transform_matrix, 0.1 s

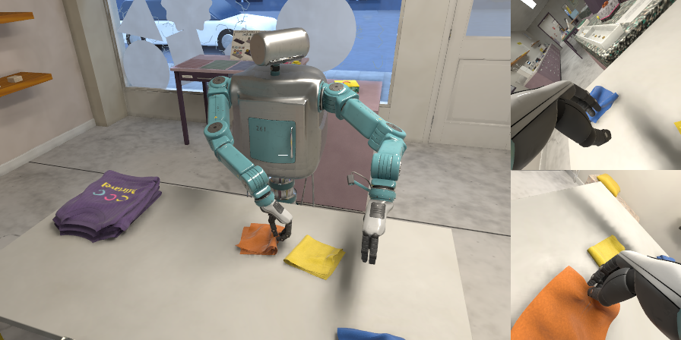R 520 133 833, -1 -18 -98, 3 98 -18, 0, tips 14 44 122, 22 57 125, 4 57 125. L 679 428 968, 0 0 -100, -100 0 0, 39, tips 15 -20 124, 21 -74 125, 4 -75 126. Base. Camera 1458 420 1618, -82 -31 -48, -33 94 -4
right matrix: -0.999 0.034 -0.007 0.520 0.034 0.982 -0.185 0.133 0.000 -0.185 -0.983 0.833; gripper: 0.000; thumb: 0.014 0.044 0.122; index: 0.022 0.057 0.125; middle: 0.004 0.057 0.125
left matrix: 0.000 -1.000 0.004 0.679 -1.000 0.000 0.004 0.428 -0.004 -0.004 -1.000 0.968; gripper: 0.039; thumb: 0.015 -0.020 0.124; index: 0.021 -0.074 0.125; middle: 0.004 -0.075 0.126
base: 0.000 0.000 0.000

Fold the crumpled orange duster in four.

right matrix: -0.999 0.033 -0.008 0.520 0.034 0.987 -0.157 0.135 0.003 -0.158 -0.988 0.834; gripper: 0.014; thumb: 0.015 0.032 0.124; index: 0.021 0.059 0.125; middle: 0.005 0.060 0.125
left matrix: 0.000 -1.000 0.004 0.679 -1.000 0.000 0.005 0.428 -0.005 -0.004 -1.000 0.968; gripper: 0.040; middle: 0.004 -0.074 0.126
